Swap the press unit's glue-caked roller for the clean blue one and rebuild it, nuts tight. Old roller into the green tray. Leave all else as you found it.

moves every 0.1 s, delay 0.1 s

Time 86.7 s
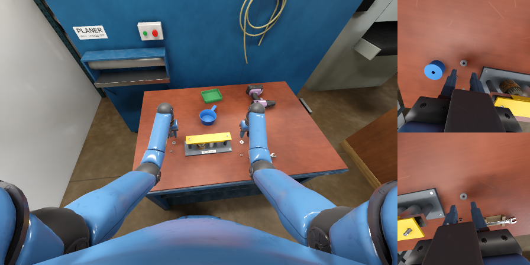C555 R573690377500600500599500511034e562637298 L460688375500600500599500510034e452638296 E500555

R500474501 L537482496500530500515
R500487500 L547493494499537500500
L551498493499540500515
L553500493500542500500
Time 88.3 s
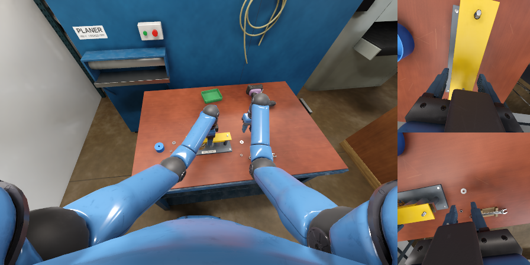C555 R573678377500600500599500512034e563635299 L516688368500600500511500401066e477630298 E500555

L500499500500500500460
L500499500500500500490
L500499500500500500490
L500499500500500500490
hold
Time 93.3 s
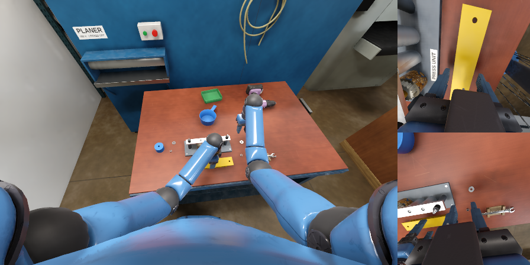C555 R562678375500600500599500512034e557637297 L519701338500600500512500401065e470646274 E500555

R460504492 L497453502500496500495
R475514495 L490464509500486500500
R490523498 L482476516500474500487
R498522500 L474488523499463500500
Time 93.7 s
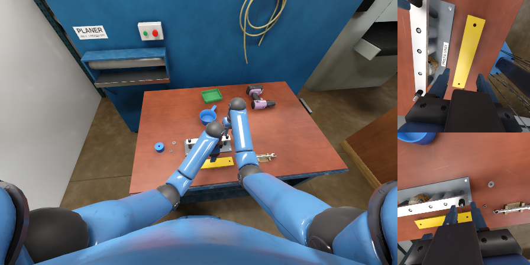C555 R545681372501600500599499512034e551640294 L517681340501600501521500402065e472645277 E500555

R499516500 L469496527499456500482
R499508500 L467500528499453501500
L466500527500453501493
L467499527501454500500
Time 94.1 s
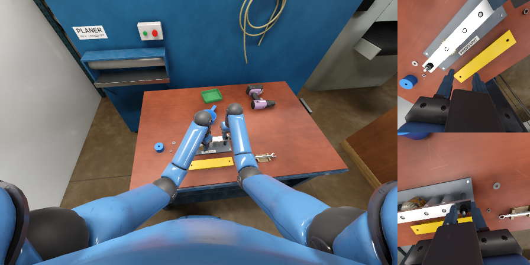C555 R544689371500600500599500511034e551640292 L504678351500600499576499435044e468643283 E500555

L469500526501456500495
L473502522500462500500
L479506517500470500500
L488514510500482500500
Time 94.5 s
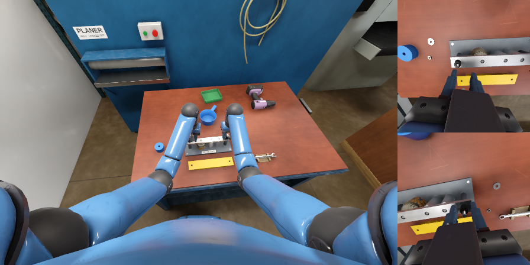C555 R544689371500600500599500511034e551640292 L490679362500600500600500495032e464640289 E500555

L496522503500494501500
L499521500
R501500499500500500466 L500514499501500500468
L500506499
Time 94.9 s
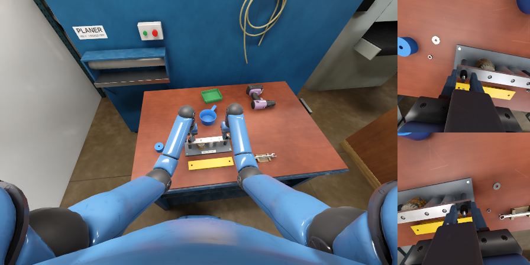C555 R544689371500600500599500511034e551640292 L487687365500600499599500511032e463640290 E500555

R500499500
L500500500
hold
hold
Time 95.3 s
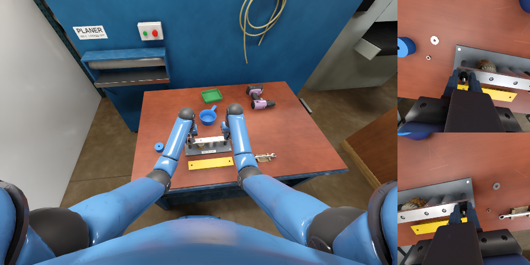C555 R544689371500600500599500511017e551640292 L487688365500600500599500512020e462641289 E500555

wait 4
L500500501
hold
hold
R500493500 L500493500
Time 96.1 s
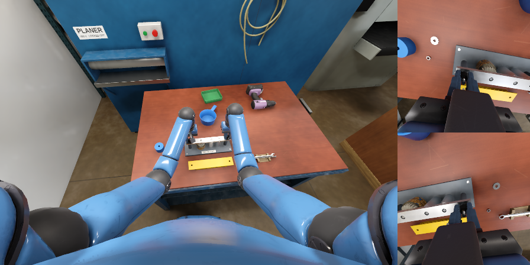C555 R544688371500600500599500511017e551640293 L487688365500600500599500511017e462641290 E500555

R500485500 L500485500
R500479500 L500478500
R501476500 L499476499
R507480498 L495480496
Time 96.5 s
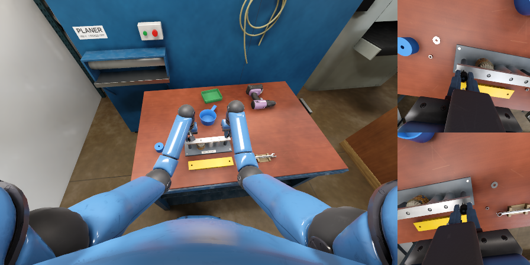C555 R544683371500600500599500512017e551640293 L487683365500600500599500511017e463640290 E500555

R516487497 L487487491
R531494495 L475494483502500499500
R544499493 L464499476505500499500
R549503491 L459504472505500500500
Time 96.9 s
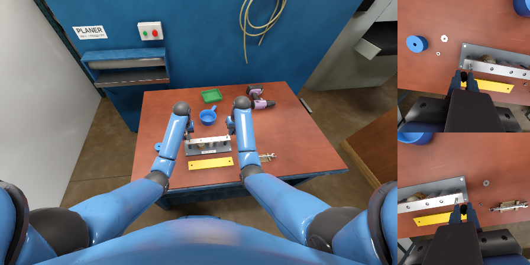C555 R552677370500600500599500512017e554640293 L481676360501600502599499511017e460643286 E500555

R548508491 L460509472
R536523494 L470525478497500501500
R521540497 L483541486493500501500
R509551500 L493550495495500501500
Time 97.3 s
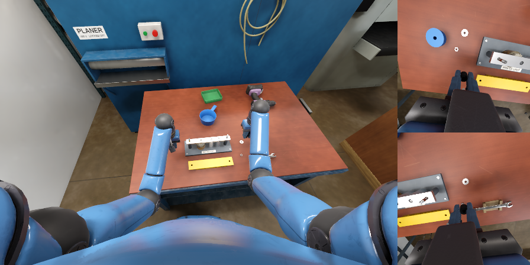C555 R572682368500600500599500511017e561642291 L465682350501600505599498511017e452650273 E500555

R503552501 L498552500498500501500
R500544501 L500544500
R499534500 L500533499
R498523499 L500523498
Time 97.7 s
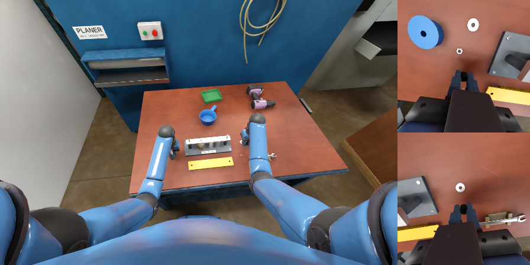C555 R574703367500600499599500511017e562643288 L463704348500600499599500511017e451651269 E500555

R499514499 L500514499
R499507499 L500506500
hold
hold
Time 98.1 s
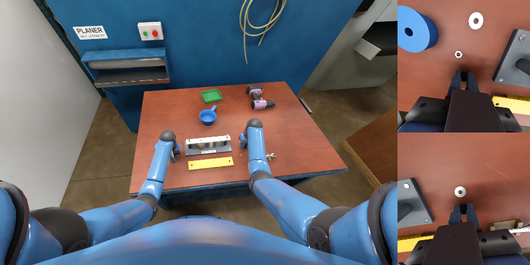C555 R574711367500600500599500512017e562643289 L463711348500600500599500511017e451651269 E500555

R500500500
R500500500500500500511 L500500500500500500511
hold
hold
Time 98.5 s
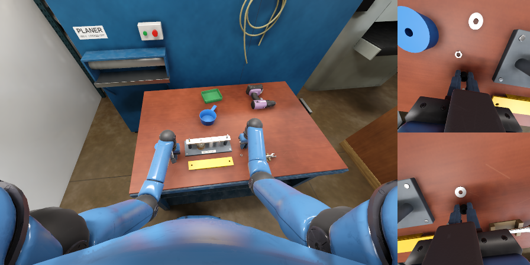C555 R574711367500600500599500512018e562643289 L463711348500600500599500511017e451651269 E500555

hold
hold
hold
R500497500 L500498500
R500487500 L500488500
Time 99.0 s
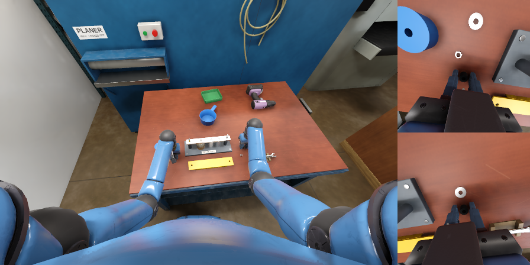C555 R574711367500600500599500512028e562643288 L463711348500600500599500511028e451651269 E500555

R500474500 L500475500
R500462499 L500463500
R500455499 L500456500
R499452500500499500500 L500453500501501500500
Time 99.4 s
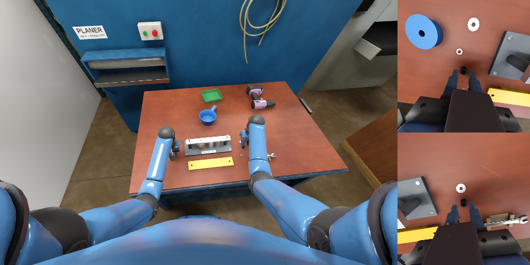C555 R574700367500600500599500512028e562643288 L463701348500600500599500511028e451651269 E500555

R495453500499496500503 L500454500502505500500
R483464500499487500500 L501464501505518500500
R470477501500477500507 L501475502507533500504
R459489502499469500500 L500488501505542502500
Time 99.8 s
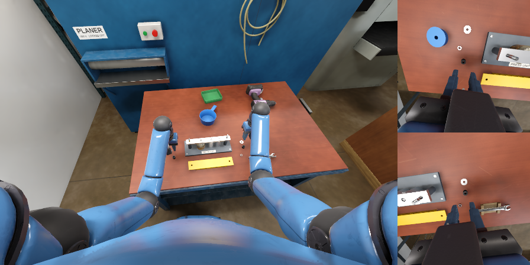C555 R570681367500600500598500521028e561642290 L463681348500600505600500499028e451650271 E500555

R453497502499464500504 L499496500502545503505
R450500501500462501500 L499500500500546504500
R450500500500462501503 L500500500500546504500
R451500501500462500500 L501500500501546504500
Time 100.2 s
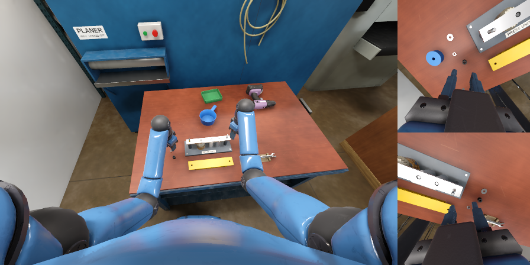C555 R551678368500600500574500567039e554642291 L463678349502600509577504436033e451650270 E500555

R451500501500462500504 L500500500501544504503
R451500501500462501500 L500500499500535504500
R453500501500464501500 L500500500500525502500
R462505501500471500500 L500500500500513501500
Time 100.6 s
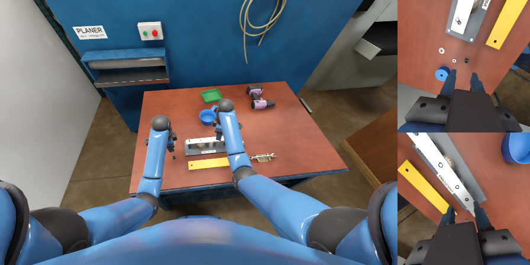C555 R528679368500600500523500597046e545640292 L463678349501600508523508403036e451650270 E500555

R472512501500478500500
R485521500500488501500
R496526499500496501503 L500499500500500500500
R500523499
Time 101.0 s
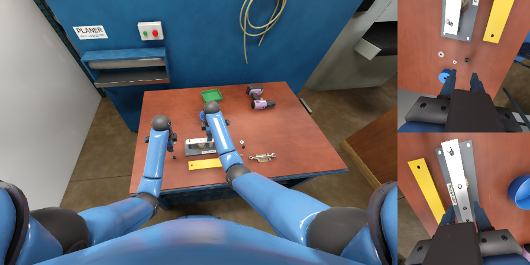C555 R516684368500600499489501599046e540638293 L463678349501600508512508401036e452650270 E500555

R501515500501500500460
R500507500501500500460
R500502500500500500460
R500500500500501500460
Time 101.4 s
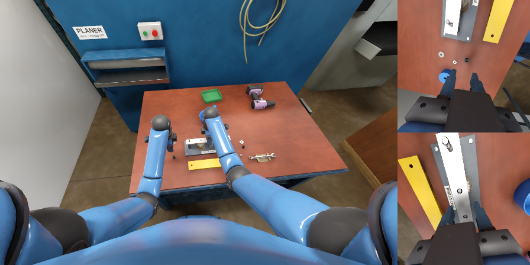C555 R516691368500600500488500599040e540639292 L463678349501600508512508401036e451650271 E500555

R500499500
hold
hold
hold
hold
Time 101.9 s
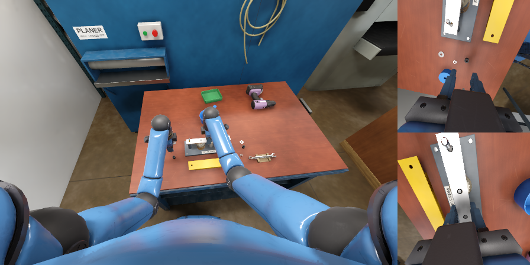C555 R516691368500600500489500599031e540639292 L463678349501600508512508401036e451650271 E500555

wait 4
R500498500
hold
hold
hold
R500489500
R500479500
R500473500500500500500
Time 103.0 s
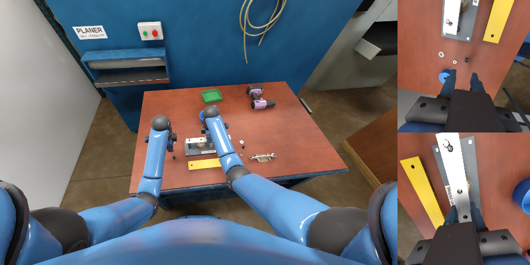C555 R516688368500600500489500599031e540639292 L463678349501600508512508401036e451650270 E500555

R500471499
R502476494
R506484485
R511493472503500501500
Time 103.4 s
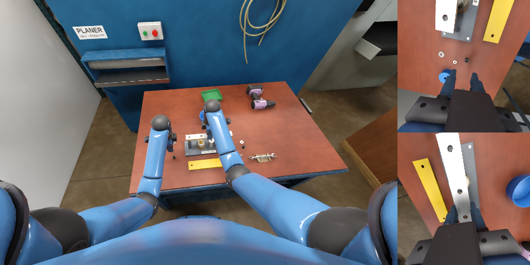C555 R516678366500600500489500599031e540638293 L463678349501600508512508401036e451650270 E500555

R515497460506500502500 L503499500
R518499453506500502500 L513499503
R518499452506500502500 L524499509499500500500
R519500452506500502500 L534499515498500500500
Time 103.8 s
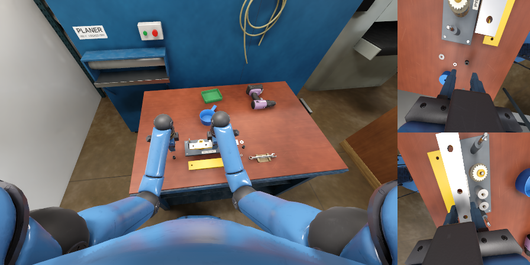C555 R523676349497600509489491599031e545648276 L467678350501600508512508401036e452650272 E500555

R519501452504500501500 L542500519498500500500
R518505452 L546500520498500501500
R517511456497500499500 L545500520497500501500
R512526466491500497500 L545499519497500500500
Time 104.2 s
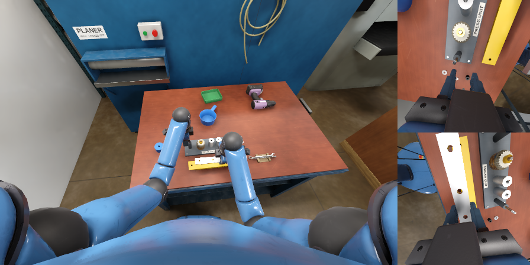C555 R531678327496599513489486598031e553654253 L485679358500600504512504401036e460645282 E500555

R507541479487500496500 L543501519498500499500
R503550491491500497500 L535511516
R501550498 L525522512499500500500
R500541500 L513529506
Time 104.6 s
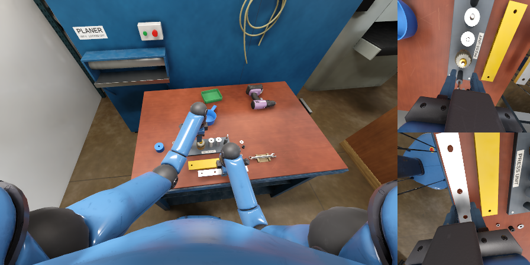C555 R534697320501600500489500599031e555654245 L502682366500600500512500401036e469637293 E500555

R500531499 L504529501
R499521499 L499523499
R499513499 L498516499
R500506500 L499508499
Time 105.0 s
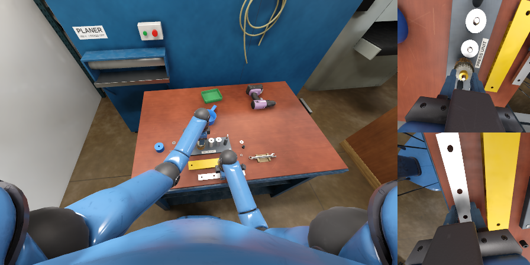C555 R534710320501600500489500599031e555654243 L505693367500600500512500401036e471635295 E500555

hold
R500499500
L500500500500500500464
hold
hold
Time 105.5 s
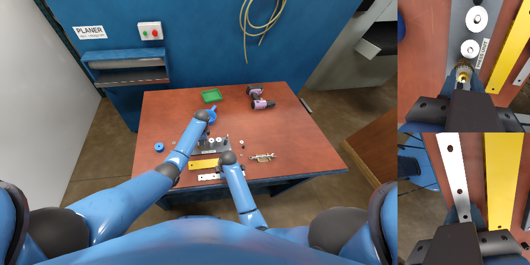C555 R534711320500600500489500599031e556654242 L505695367500600500512500401036e471635294 E500555

hold
hold
hold
hold
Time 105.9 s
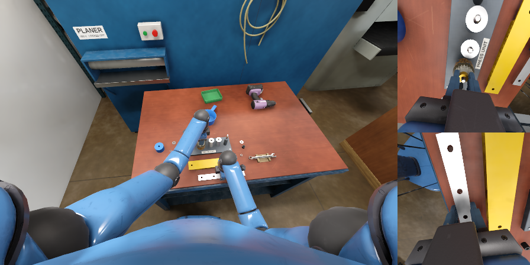C555 R534711320500600500489500599031e556654243 L505695367500600500512500401021e471635294 E500555

hold
hold
hold
R500500500500500500512
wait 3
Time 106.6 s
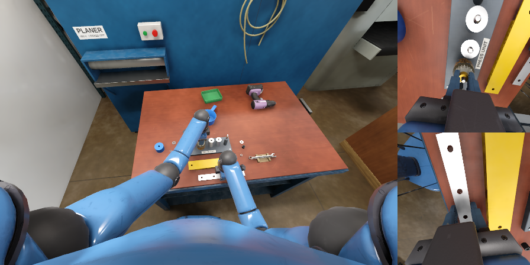C555 R534711320500600500489500599041e556654243 L505695367500600500512500401021e471635294 E500555

R500499499
hold
L500496500
L500491500
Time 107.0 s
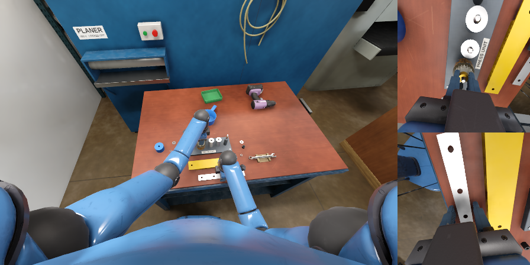C555 R534711320500600500489500599043e556654243 L505695367500600500512500401021e471635294 E500555

L500486500
L500483500
R500492500 L500479500
R500478500 L500472500
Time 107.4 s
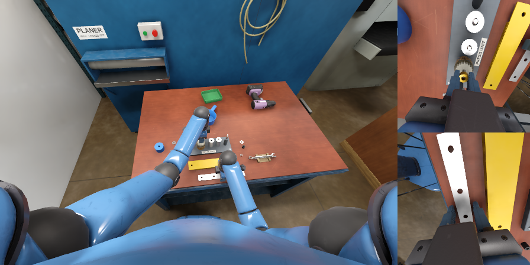C555 R534710319500600500489500599043e556654242 L505688367500600500512500401021e471635294 E500555

R500464500 L494473495
R500453500 L485482487
R498449503503500501500 L475491478
R495449508508500503500 L467496471
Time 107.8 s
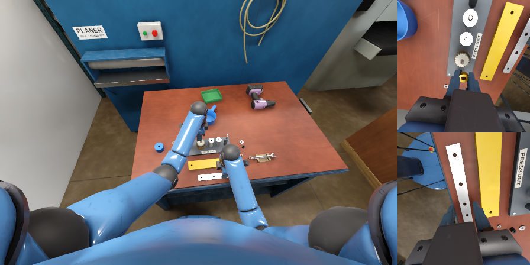C555 R534693320500600501489499599043e555654244 L500678363500600501512501401021e469637293 E500555

R489459517509500503504 L463499468502500499500
R480476531506500502500 L462500467505500498500
R474489541501500501508 L462501468506500498500
R472497545498500500500 L462501469506500499500
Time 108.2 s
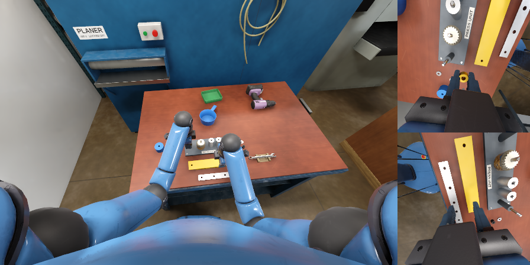C555 R528678331496599512489488599043e553654252 L484677349502600506512506401021e460647278 E500555

R472500546496500499512 L462504469
R472500545494500498500 L463509469500500501500
R472499543494500498504 L471520474496500502500
R472499543495500498500 L482536482491500503500
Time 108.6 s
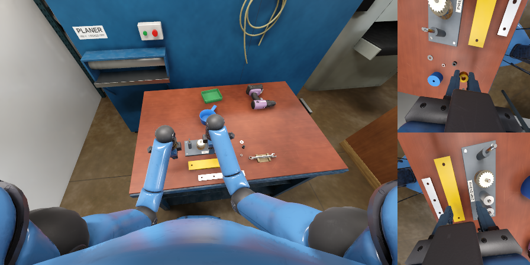C555 R515678350499600504489496599060e544648275 L468680335503600510512509401021e451653259 E500555

R476507540497500499500 L492546490491500502500
R481521533 L498549497496500501500
R488532521 L500544499
R495537508 L500534499
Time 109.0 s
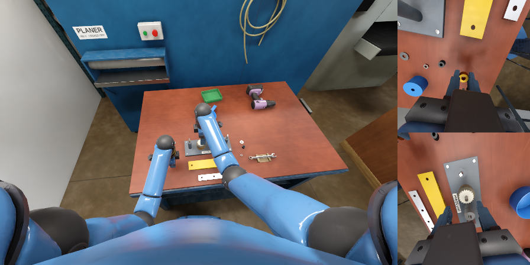C555 R505684366500600499489501599059e536638292 L465701331500600499512499401021e450654254 E500555

R499532500501500500503 L500523499
R501523498 L500516499500500500500
R501513499 L500510499
R500506500
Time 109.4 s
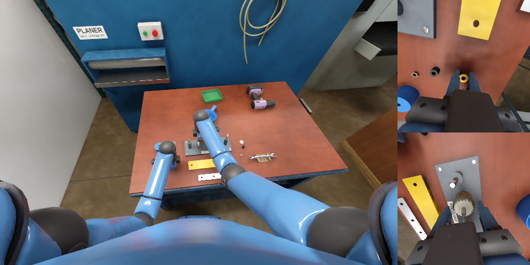C555 R505696367501600499489501599062e535637294 L465711332500600500511500401021e449654254 E500555

hold
hold
R501500500500500501460
R501500499500500501460
